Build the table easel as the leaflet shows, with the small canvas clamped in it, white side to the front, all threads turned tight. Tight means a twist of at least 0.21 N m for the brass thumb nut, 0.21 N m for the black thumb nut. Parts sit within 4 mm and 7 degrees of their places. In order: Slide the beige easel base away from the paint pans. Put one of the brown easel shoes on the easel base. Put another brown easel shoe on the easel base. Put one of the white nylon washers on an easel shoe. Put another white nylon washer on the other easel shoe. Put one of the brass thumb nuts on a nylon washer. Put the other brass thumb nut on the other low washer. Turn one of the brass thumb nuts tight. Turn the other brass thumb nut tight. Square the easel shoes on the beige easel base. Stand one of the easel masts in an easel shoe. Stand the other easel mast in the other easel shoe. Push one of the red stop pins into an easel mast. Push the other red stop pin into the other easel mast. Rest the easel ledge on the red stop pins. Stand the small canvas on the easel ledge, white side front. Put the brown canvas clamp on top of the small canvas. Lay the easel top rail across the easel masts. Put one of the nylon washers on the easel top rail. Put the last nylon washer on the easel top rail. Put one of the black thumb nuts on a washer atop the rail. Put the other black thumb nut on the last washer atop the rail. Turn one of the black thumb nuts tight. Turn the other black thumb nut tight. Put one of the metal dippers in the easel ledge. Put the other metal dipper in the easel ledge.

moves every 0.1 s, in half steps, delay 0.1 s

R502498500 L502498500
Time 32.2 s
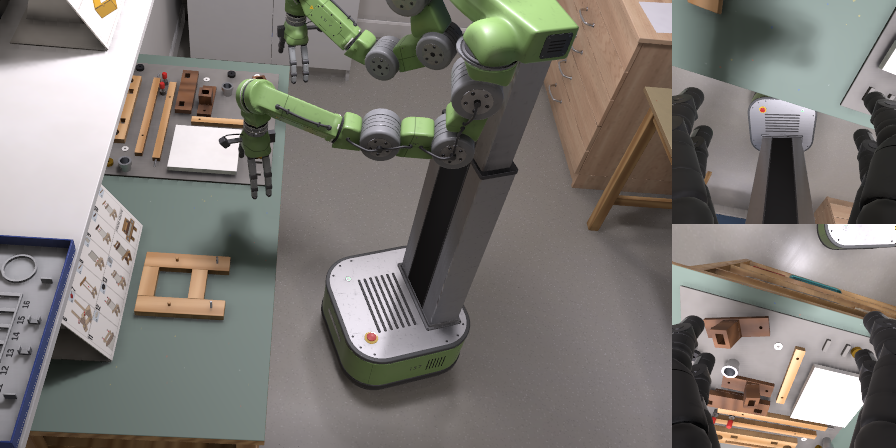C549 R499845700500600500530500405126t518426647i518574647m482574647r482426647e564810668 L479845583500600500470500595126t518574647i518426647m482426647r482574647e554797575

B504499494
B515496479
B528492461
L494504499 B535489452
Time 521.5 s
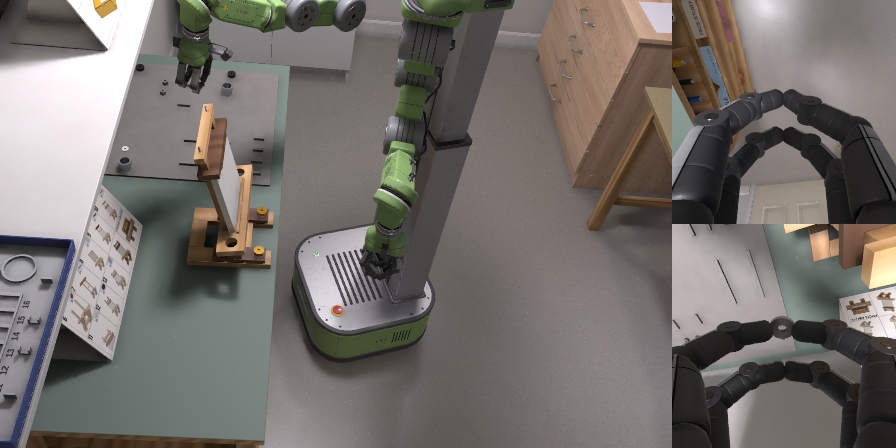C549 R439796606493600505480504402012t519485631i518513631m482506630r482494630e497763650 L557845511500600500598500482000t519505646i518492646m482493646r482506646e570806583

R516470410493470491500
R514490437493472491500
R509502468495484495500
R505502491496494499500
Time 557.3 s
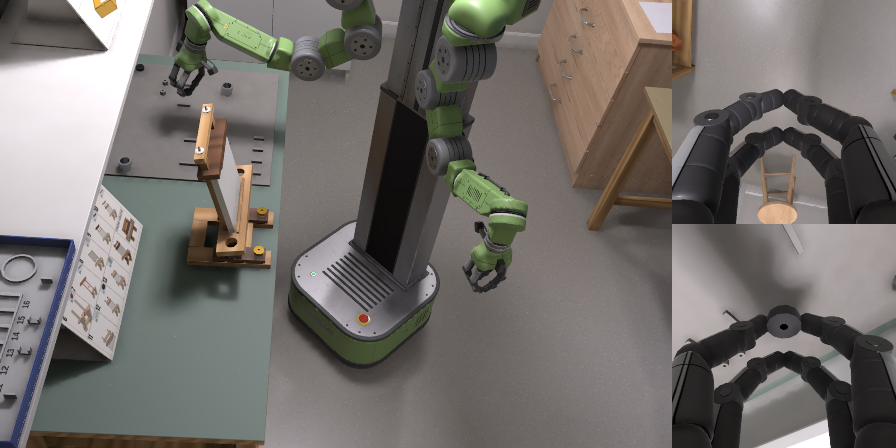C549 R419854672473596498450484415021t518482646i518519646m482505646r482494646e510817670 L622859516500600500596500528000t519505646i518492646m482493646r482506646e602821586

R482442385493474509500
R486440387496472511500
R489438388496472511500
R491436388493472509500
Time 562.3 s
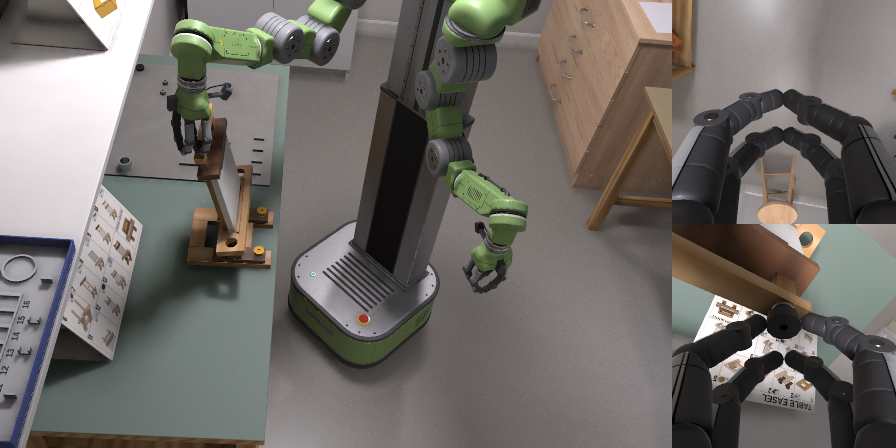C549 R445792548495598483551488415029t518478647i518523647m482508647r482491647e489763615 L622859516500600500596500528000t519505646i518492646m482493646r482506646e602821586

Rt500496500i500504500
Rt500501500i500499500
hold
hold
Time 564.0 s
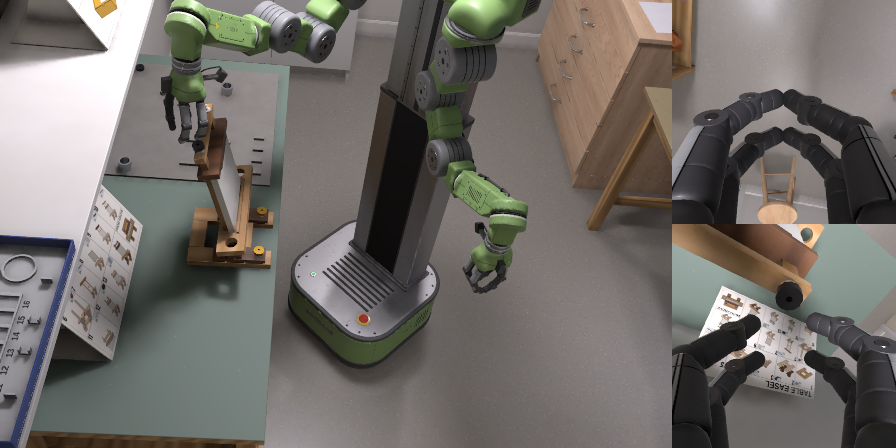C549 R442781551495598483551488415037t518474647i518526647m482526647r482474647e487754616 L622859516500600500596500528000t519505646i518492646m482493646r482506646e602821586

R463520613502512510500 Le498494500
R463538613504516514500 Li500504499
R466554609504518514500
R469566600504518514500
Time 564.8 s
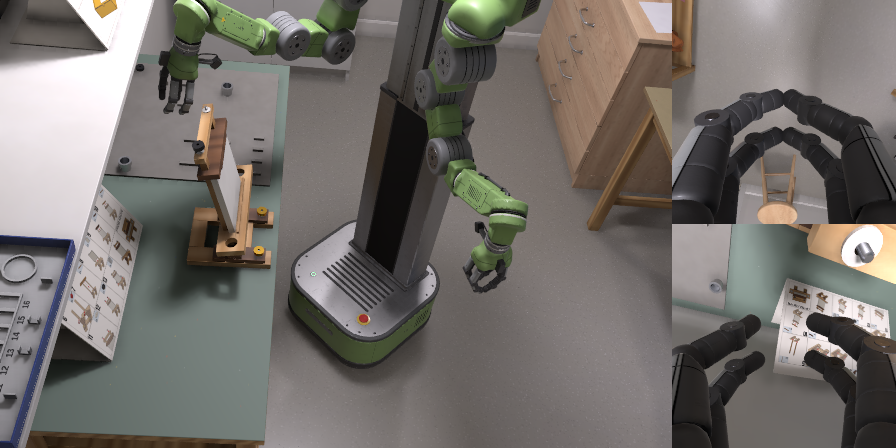C549 R428799591474596488533497406037t518474647i518526647m482526647r482474647e494781640 L622859516500600500596500528000t519506646i518493646m482493646r482506646e601820586

R491592536501510508500e520584521 Le500498500
R497574519501506504500
R499542506
hold
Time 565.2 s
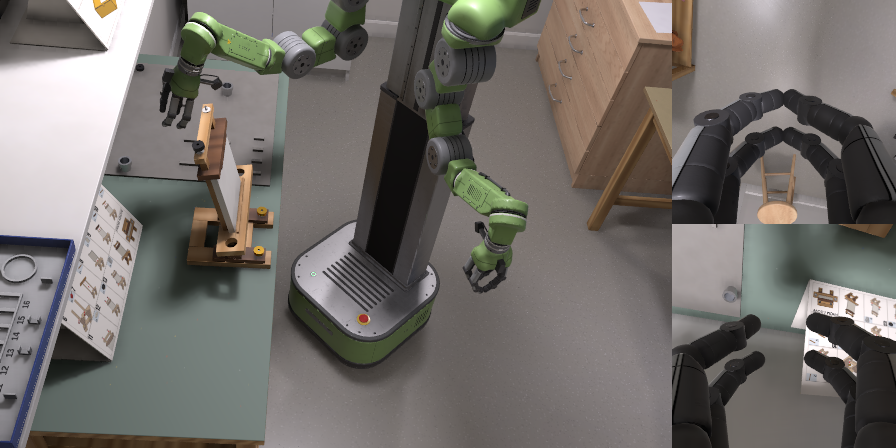C549 R425818599467594491526500404037t518474647i518526647m482526647r482474647e498798646 L622859516500600500596500528000t519506646i518493646m482493646r482506646e601820586

R502500502
hold
hold
hold
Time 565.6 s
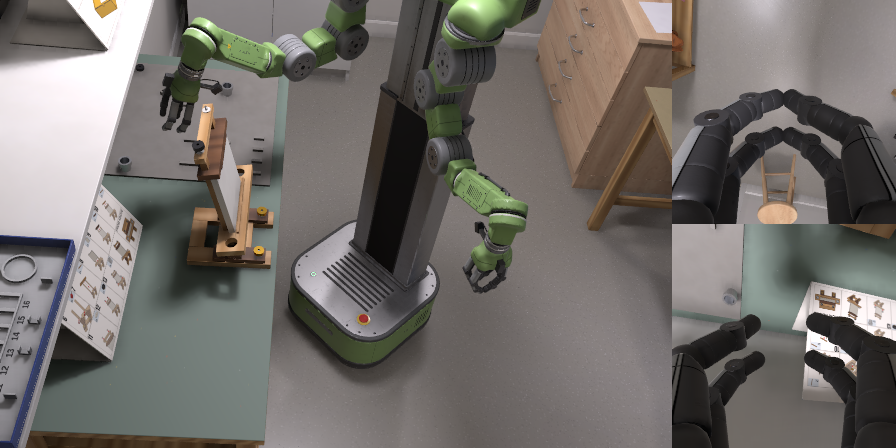C549 R425820599467594491526500403037t518474647i518526647m482526647r482474647e499799646 L622859516500600500596500528000t519506646i518493646m482493646r482506646e601820586

B498497500
Li500503499 B490489500
B480478500
B470468500
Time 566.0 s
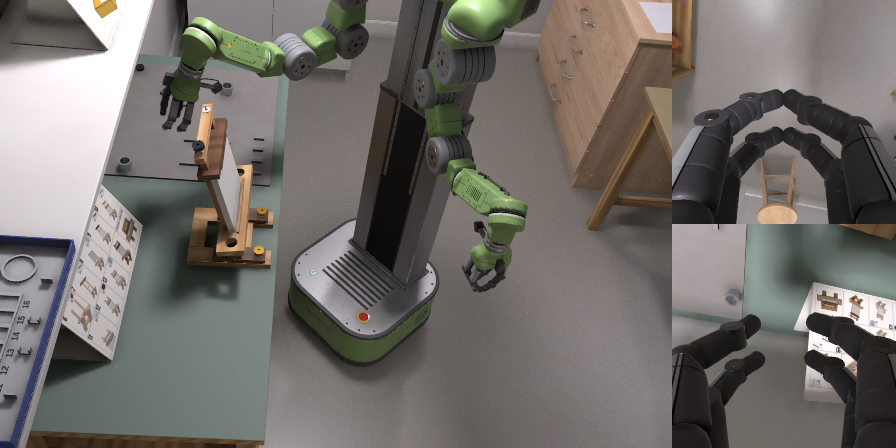C549 R425820601467594492526501403037t518474647i518526647m482526647r482474647e499799648 L622860518500600501596500528000t519506646i518493646m482493646r482506646e601820588

B464460500
B460456500
B460456501
B463460501
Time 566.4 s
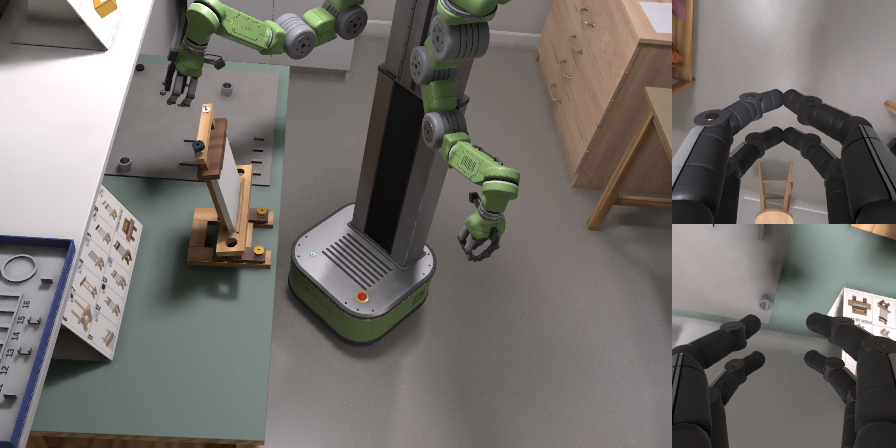C549 R424819627467594491526499403037t518474647i518526647m482526647r482474647e498799670 L622859544500600500596500528000t519505646i518492646m482493646r482506646e600820610

B470468500
B479478500
B490489500
hold
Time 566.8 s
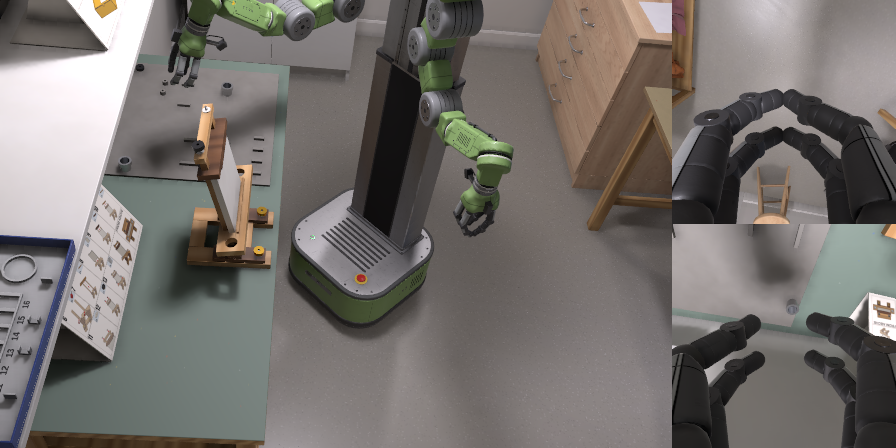C549 R424820644467594490526499404037t518474647i518526647m482526647r482474647e497799688 L621858561500600500596500528000t519505646i518492646m482493646r482506646e600820629

hold
hold
hold
hold
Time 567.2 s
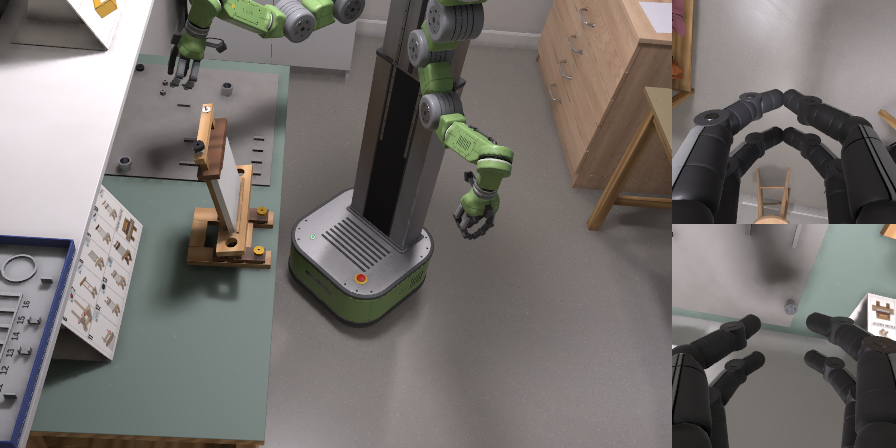C549 R424820641467594491526500404037t518474647i518526647m482526647r482474647e497799689 L621860558500600501596500528000t519505646i518492646m482493646r482506646e600820630

hold
hold
hold
Lm500503498r500497498
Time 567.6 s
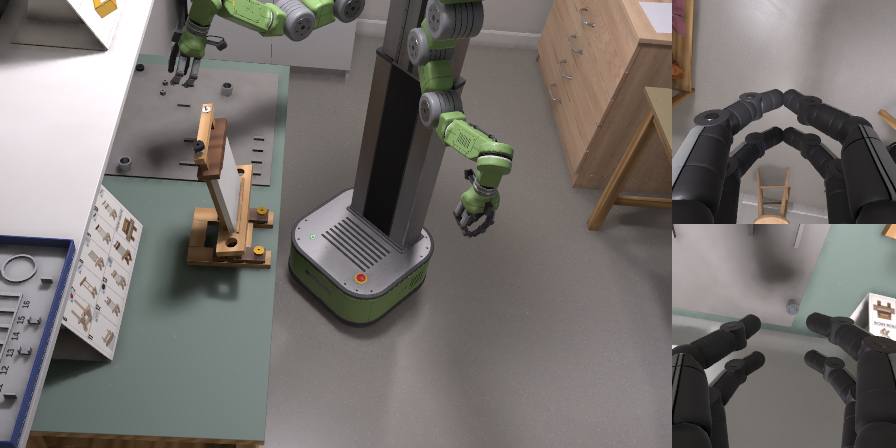C549 R424820643467594491526500404037t518474647i518526647m482526647r482474647e497799689 L621859560500600500596500528000t519505646i518492646m482493646r482506646e600820630

hold
R499496508500502500500
R490490528500508500500 Lr500497499
R479492550500514498500
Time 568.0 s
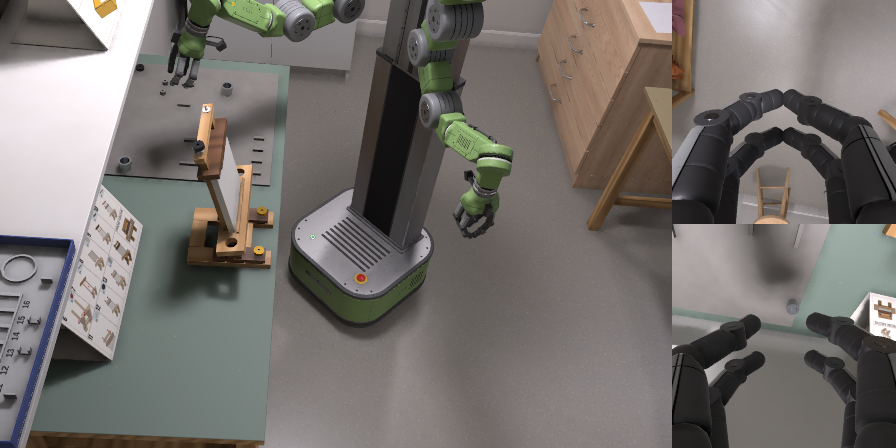C549 R423819643467594492525500403037t518474647i518526647m482526647r482474647e497799689 L621859559500600500596500528000t519505646i518492646m482493645r482506645e600820630

R465510574500520498500
R454530594500522498500
R451546601500522498500
R451550601500522500500
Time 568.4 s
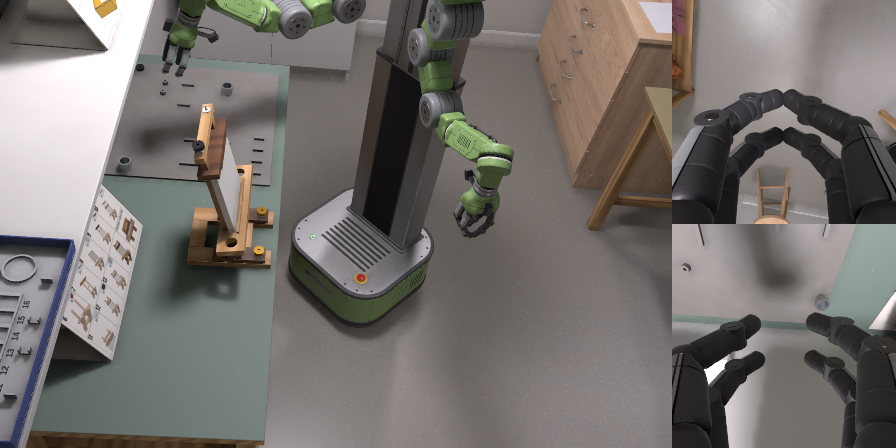C549 R416823660468595496511499401037t518474647i518526647m482526647r482474647e495800694 L621859560500600500596500528000t519505646i518492646m482493645r482506646e600820630

R453554599502522500500
R455556598502522500500
R454556596500520500500
R454558596500520502500e486518528
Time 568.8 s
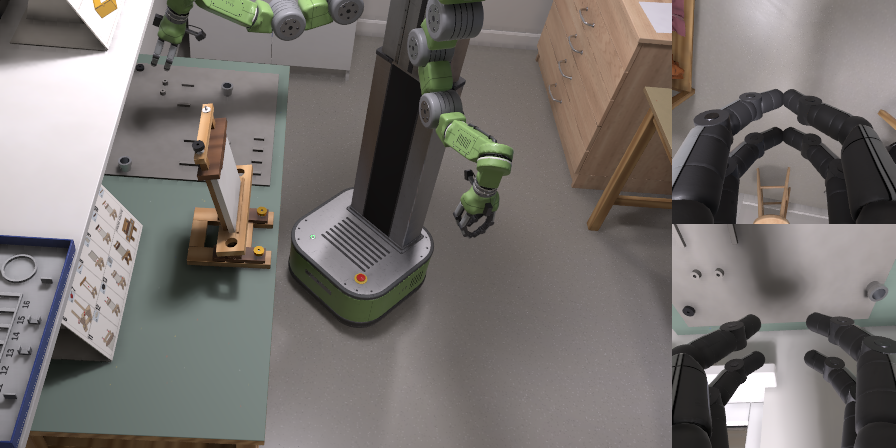C549 R405835680469595501496500400037t518474647i518526647m482526647r482474647e492806700 L621859560500600500596500528000t519505646i518492646m482493645r482506646e600820630

R454560596502520502500
R456562596502520502500 Lm500504499
R454562594500520502500
R454562594500518502500
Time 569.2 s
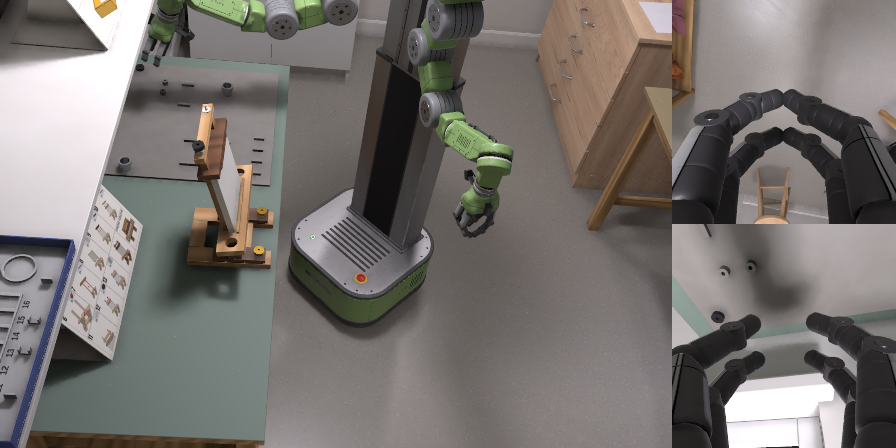C549 R395848700469595506481500402037t518474647i518526647m482526647r482474647e488810706 L621859560500600500596500528000t519505646i518492646m482493646r482506646e600820630

R456562594500518502500
R458564592500520502500
R457564590503520504500
R455564590503520504500
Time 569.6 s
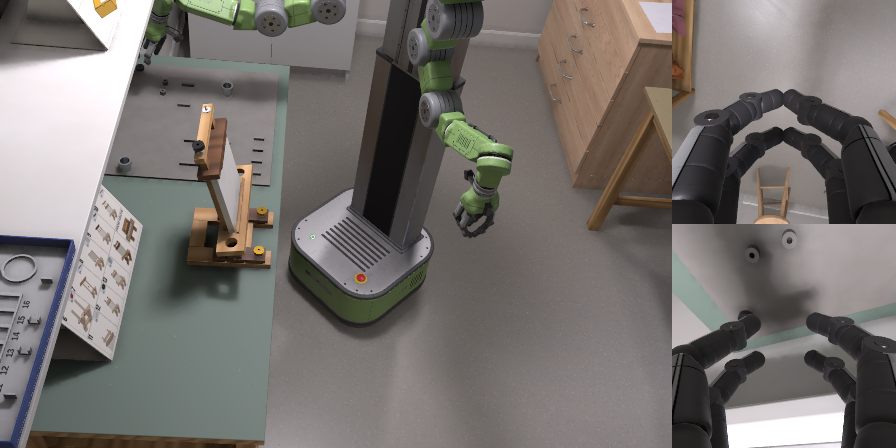C549 R386862720470595510468500405037t518474647i518526647m482526647r482474647e482812712 L621859560500600500596500528000t519505646i518492646m482493646r482506646e600820630

R457566588501520504500
R462564579501520504500
R471554561503518504500
R480538542503514504500
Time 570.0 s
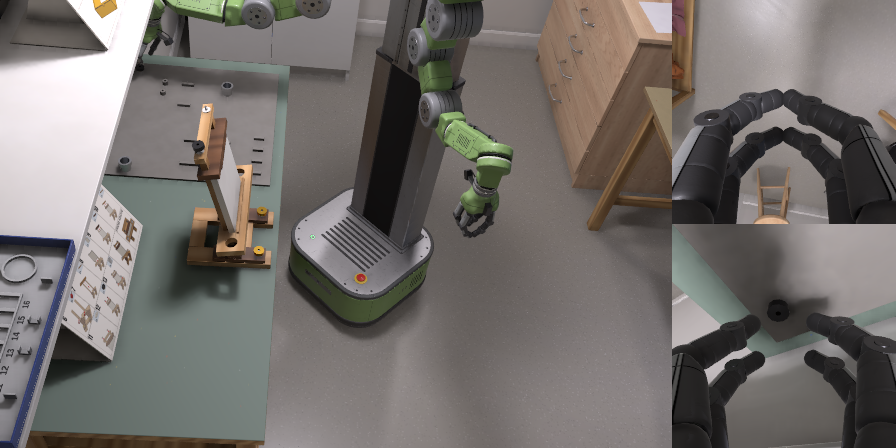C549 R377876738471594515454500411037t518474647i518526647m482526647r482474647e473811719 L621859560500600500596500528000t519505646i518492646m482493646r482506646e600820630

R493518519
hold
R502496498
hold
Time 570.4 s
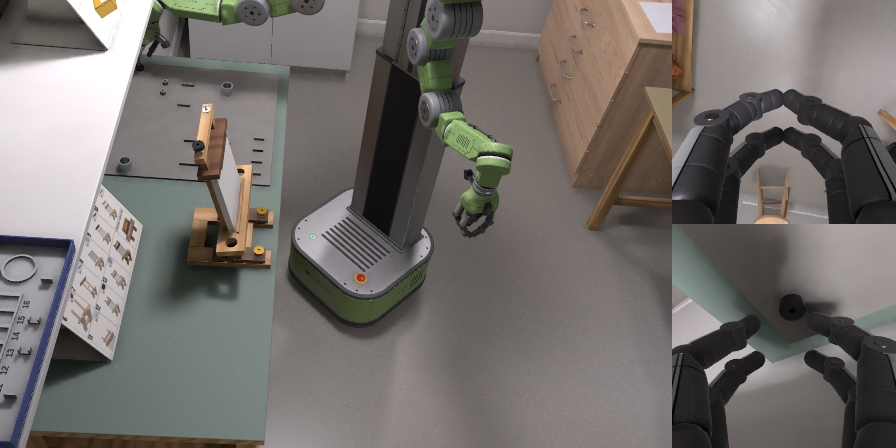C549 R375880742470594517450500413037t518474647i518526647m482526647r482474647e469810721 L621859560500600500596500528000t519505646i518492646m482493646r482506646e600820630

hold
hold
hold
hold
R504496497
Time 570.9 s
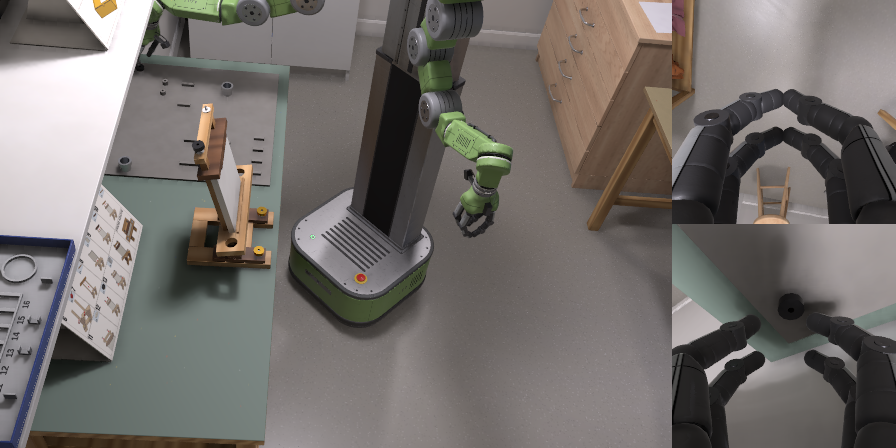C549 R375880742470594517450500413037t518474647i518526647m482526647r482474647e469810721 L621859560500600500596500528000t519505646i518492646m482493646r482506646e600820630

hold
hold
hold
R490510502
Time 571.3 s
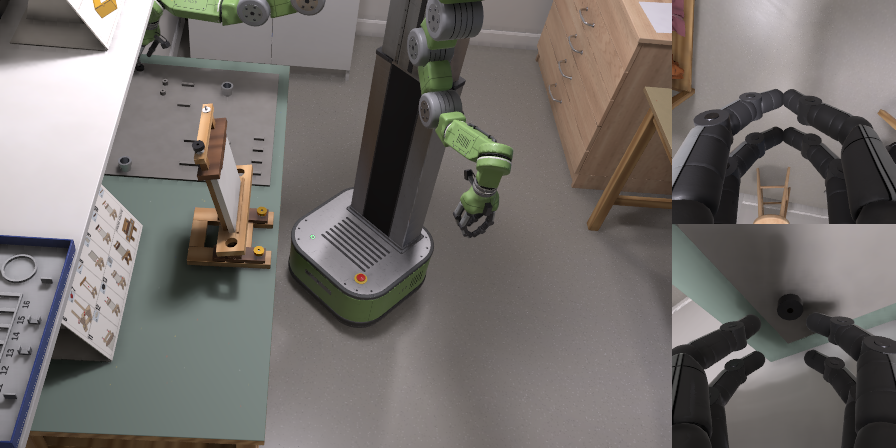C549 R375879741470594517450500413037t518474647i518526647m482526647r482474647e469810720 L621859560500600500596500528000t519505646i518492646m482493646r482506646e600820630

R480522503
R480530503
R488534502
R496532501
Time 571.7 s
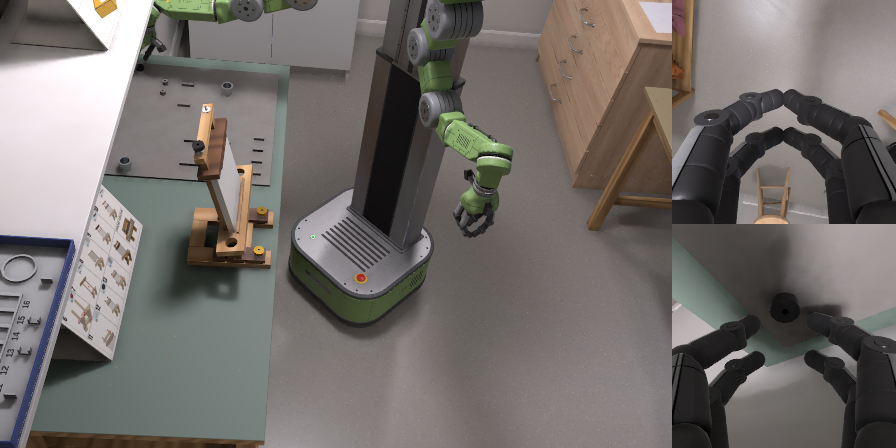C549 R371885742470594517450500413037t518474647i518526647m482526647r482474647e465807721 L621859560500600500596500528000t519505646i518492646m482493646r482506646e600820630

R500526500
R502512500
R504502499
hold
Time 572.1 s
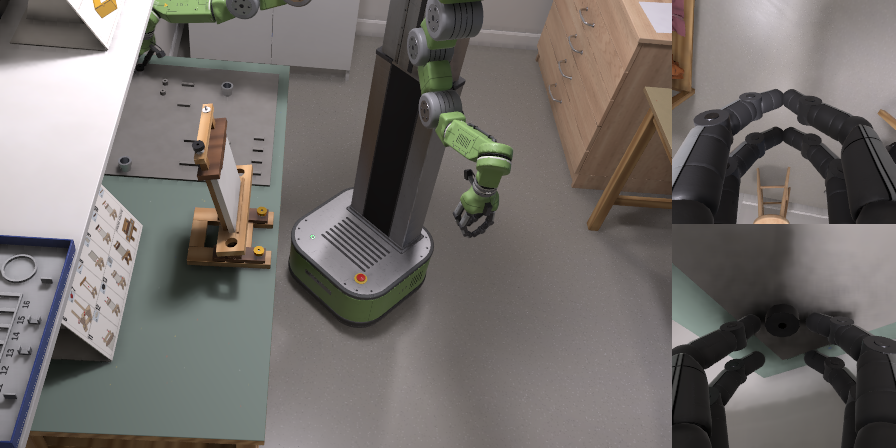C549 R370889742470594517450500413036t518474647i518526647m482526647r482474647e462806721 L621859560500600500596500528000t519505646i518492646m482493646r482506646e600820630

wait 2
Rt500505500i500495500m500494500r500505500
hold
R502500500500500500500t500505500r500505500
Rt500505500i500495500m500494500r500505500 Lr500496499
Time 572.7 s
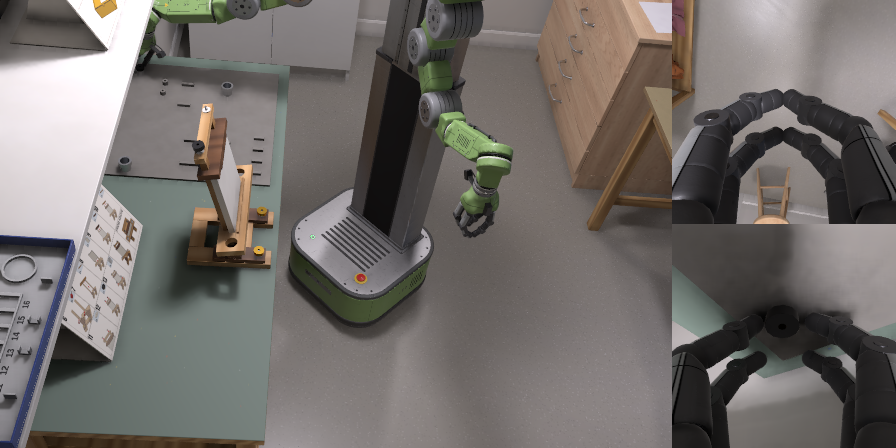C549 R371889742470594517450500413031t518477647i518524647m482523647r482477647e462806721 L621859560500600500596500528000t519505646i518492646m482493646r482506646e600820630

Rt500505500i500495500m500494500r500505500
Rt500505500i500495500m500494500r500505500
Rt501500500i500499500m500494500r500505500 Li500504498r500496498
Rm500494500r500505500
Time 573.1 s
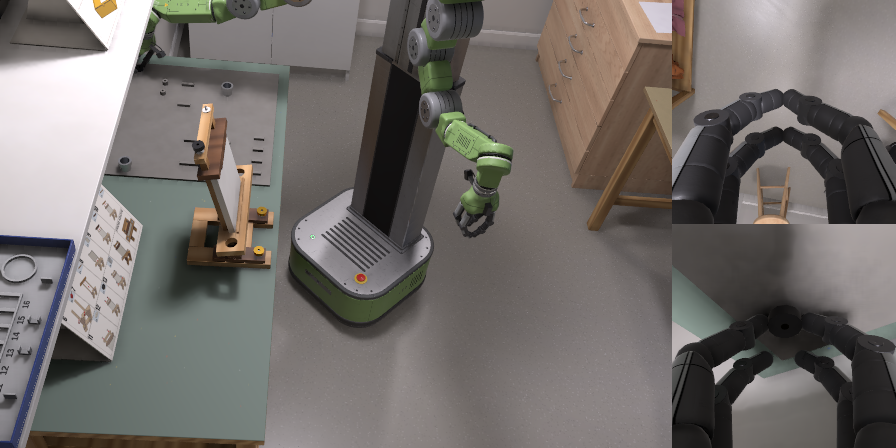C549 R370889741470594517450500413025t518481647i518522647m482516647r482482647e462806721 L621859560500600500596500528000t519505646i518492646m482493646r482506646e600820630

Rm500494500r500505500
Rm500494500r500505500
R504500501m500494500r500505500
Rm500494500r500505500
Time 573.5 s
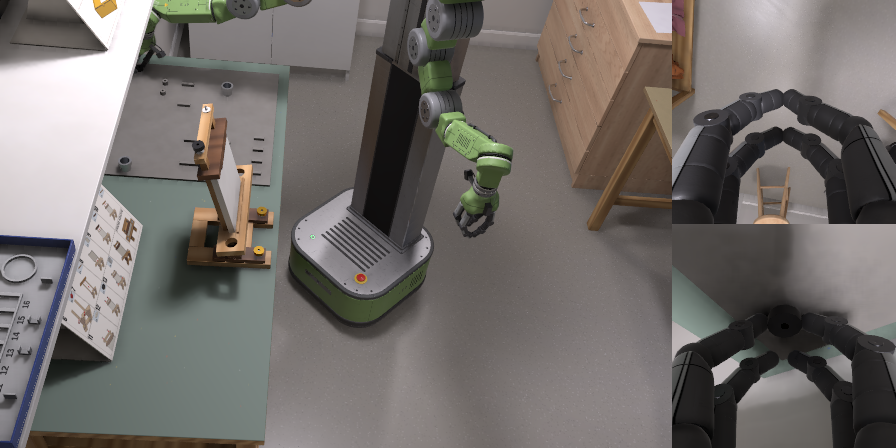C549 R370889741470594517450500413025t519481647i518522647m482510647r482488647e462806721 L621859560500600500596500528000t519506646i518493646m482493646r482506646e600820630

Rr500505500
Rt500501500m500498500
Rt500506498i500491497m500492496r500508496
Rt500511496i500483494m500484491r500514492
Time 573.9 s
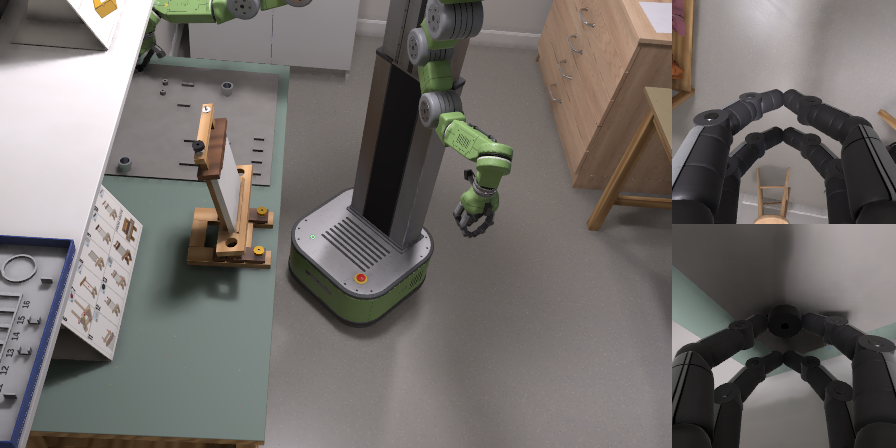C549 R371889742470594517450500413025t519481647i518522647m482506648r482492647e462806721 L621859560500600500596500528000t519506646i518493646m482493646r482506646e600820630

Rt500515494i500479492m500480488r500519489 Li500503499
hold
hold
Lr500497499
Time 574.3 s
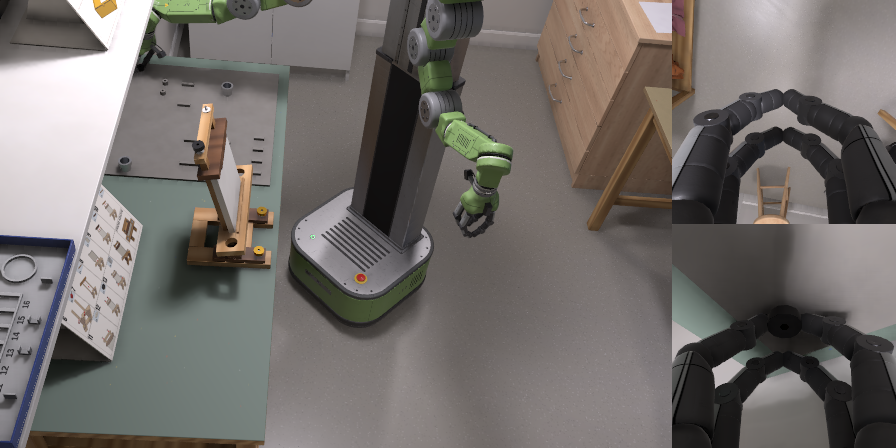C549 R371889742470594517450500413021t519482646i518520646m482504646r482493646e462806721 L621859560500600500596500528000t519505646i518492646m482493646r482506646e600820630

hold
Rt500512496i500484495m500484492r500515493
Rt500507498i500490497m500490495r500509496
R502488500t500506498i500492498m500492496r500507497
R502470500i500491497m500491496r500509496
R511450482500498500500m500491496r500508496
R533438452501494496500i500491497
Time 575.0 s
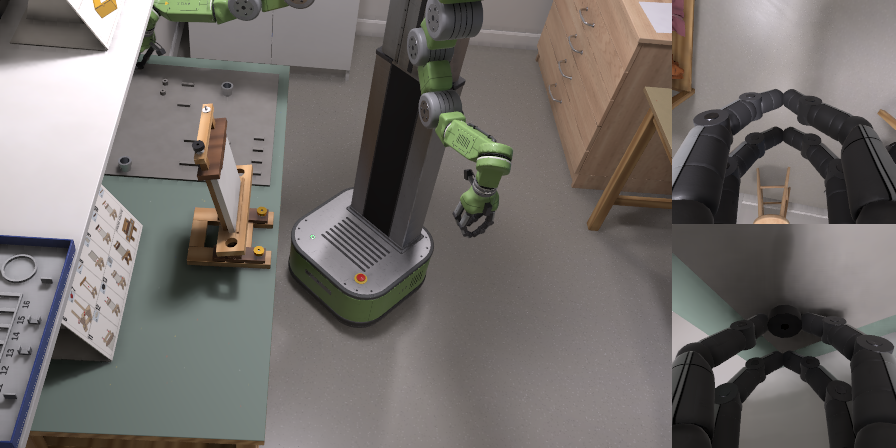C549 R371886741470594517450500413022t519482646i518520646m482504646r482493646e463807721 L621859560500600500596500528000t519505646i518492646m482493646r482506646e600820630

R544432422501490496500i500490497r500509496
R540428405500490498500t500508497i500488496m500488494r500511495
R526432393496490499500t500510496i500486495m500486493r500513494e526496459 Le500502500
R508438385496488501500t500511496i500484494m500485492r500515493
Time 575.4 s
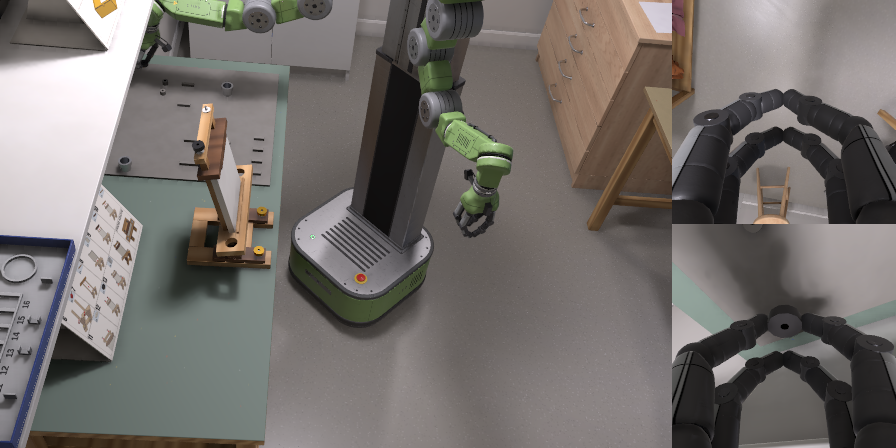C549 R378872725470594515456501410022t519482646i518520646m482504646r482493646e473812715 L621859560500600500596500528000t519505646i518492646m482493646r482506646e600820630

R498442383496486503500t499512495i500482493m500483491r500517492
R498446383496486503500t499513495i500480493m500481490r500519491
R500442385497486505500r500518491
R506442384497484505500t500512496i500482494m500483491r500516492
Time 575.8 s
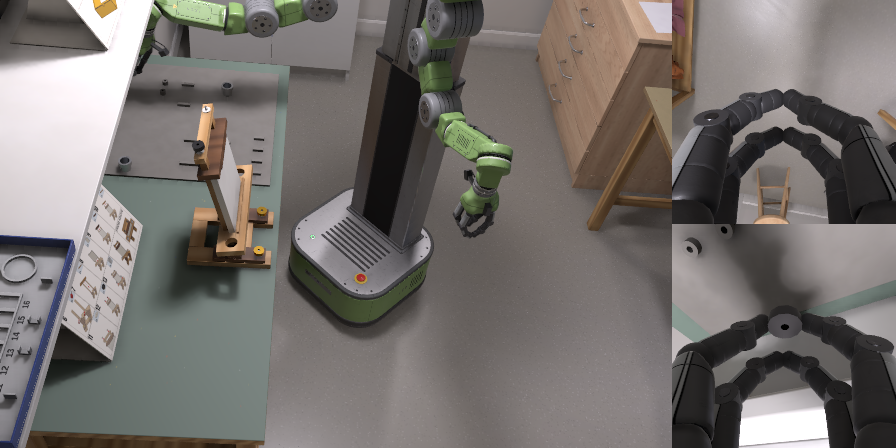C549 R378860700467594510465498406021t518483646i518520646m482504646r482493646e475809706 L621859560500600500596500528000t519505646i518492646m482493646r482506646e600820630

R512440385497484507500t500508497i500489496m500489494r500510495
R518442386497482507500t500506498i500492497m500492496r500507497
R525444387497482505500
R527442386495482505500i500491497r500508497
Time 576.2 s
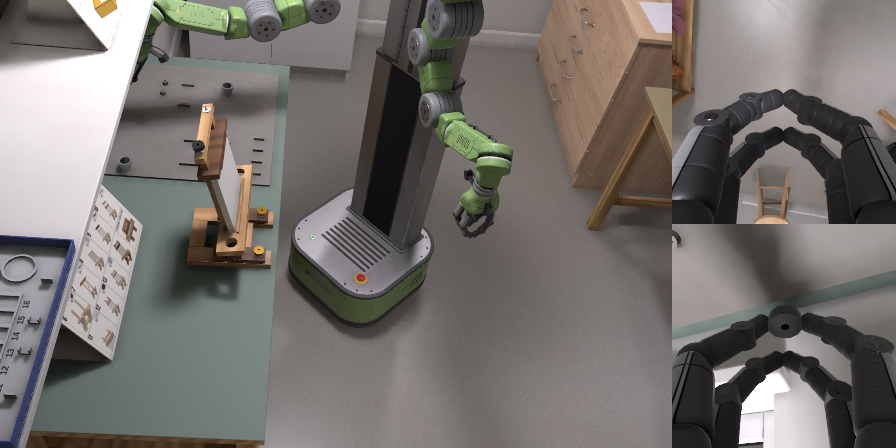C549 R381848675462593504477495403022t518483646i518521646m482504646r482493646e476807697 L621859560500600500596500528000t519505646i518492646m482493646r482506646e600820630

R533444388495482507500
R539444391495482507500i499489497m500490496r500509496
R546446394495482505500i499490497m500492496r500508496
R548444395495482505500i499490497
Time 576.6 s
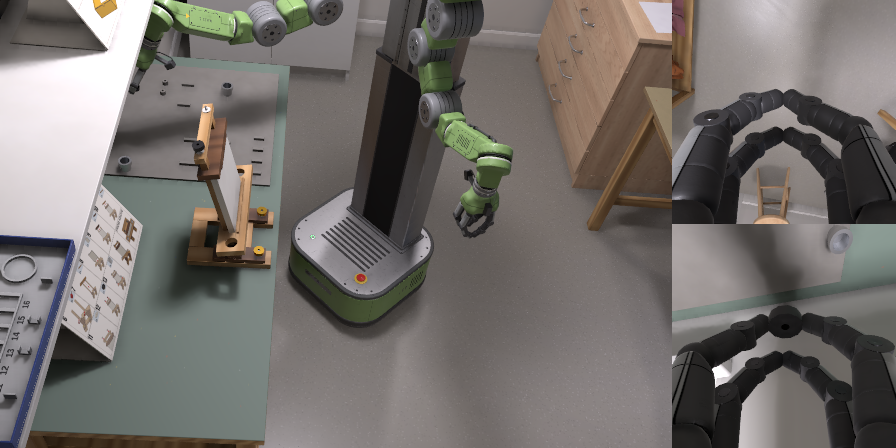C549 R388836651458591497490492401022t518483646i518521646m482504646r482492646e479804688 L621859560500600500596500528000t519505646i518492646m482493646r482506646e600820630

R555446396495482505500i499490497r500508497
R559446402495482505500i499490497
R564446405495482505500i499490497
R570446406492482503500
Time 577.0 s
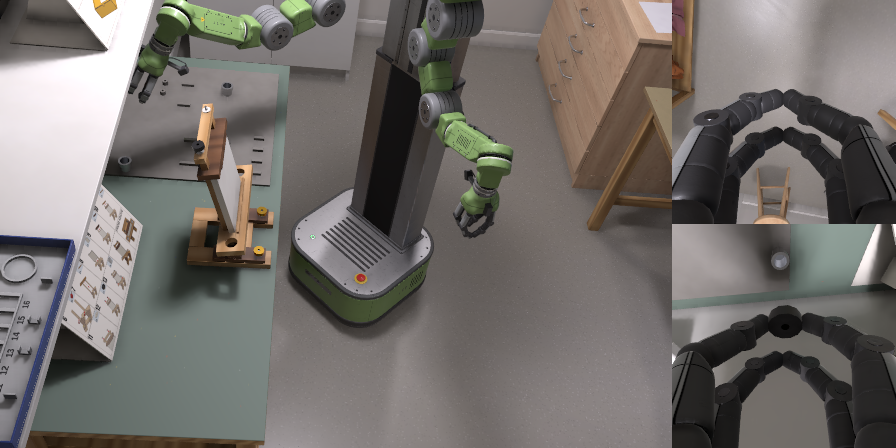C549 R400825629456589488503488401022t518483646i518521646m482504646r482492646e483801680 L621859560500600500596500528000t519505646i518492646m482493646r482506646e600820630

R571446408494480501500
R569442408496480499500 Li500504498
R563436409497480492500i499489497m500490496r500509496
R555430410500478486500i499490497m500491496
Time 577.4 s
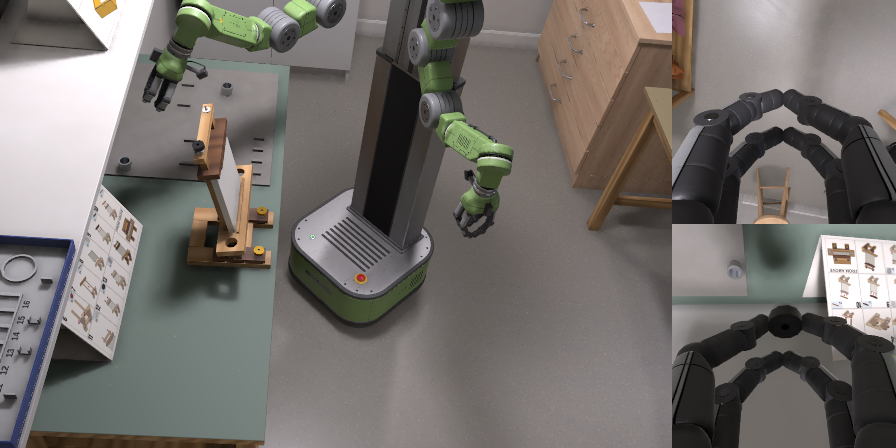C549 R414813609458588479517485403022t518483646i518521646m482504646r482492646e487797672 L621859560500600500596500528000t519506646i518493646m482493646r482506646e600820630

R555422414503478481500i499489497
R563418423505478481500t500508497i499487496m500489494r500511495
R573416436505474481500t500509497i498485495m500487493r500513494
R581416447505472481500t500508497i498487496m500489494r500511495
